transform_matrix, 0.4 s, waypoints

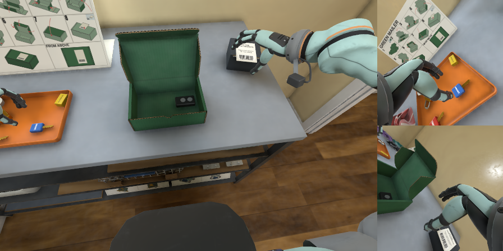R 516 -220 1010, 37 27 -89, 72 52 46, 70, tips 12 -2 105, 18 81 106, 3 80 106. L 481 414 910, 0 0 -100, -100 -1 0, 45, tips 12 -10 105, 17 -68 105, 3 -68 105. Base. Head -8 50. Camera 159 -11 1303, 49 -9 -86, -14 -99 3
right matrix: -0.586 0.719 0.374 0.516 0.810 0.520 0.271 -0.220 0.000 0.462 -0.887 1.010; gripper: 0.070; thumb: 0.012 -0.002 0.105; index: 0.018 0.081 0.106; middle: 0.003 0.080 0.106
left matrix: 0.009 -1.000 0.003 0.481 -1.000 -0.009 0.000 0.414 0.000 -0.003 -1.000 0.910; gripper: 0.045; thumb: 0.012 -0.010 0.105; index: 0.017 -0.068 0.105; middle: 0.003 -0.068 0.105
base: 0.000 0.000 0.000
head: -0.139 0.865

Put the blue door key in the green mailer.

right matrix: -0.586 0.719 0.374 0.516 0.810 0.520 0.271 -0.219 0.000 0.462 -0.887 1.010; thumb: 0.012 -0.001 0.105
left matrix: 0.009 -1.000 0.003 0.478 -1.000 -0.009 0.001 0.413 -0.001 -0.003 -1.000 0.835; gripper: 0.046; middle: 0.003 -0.069 0.105
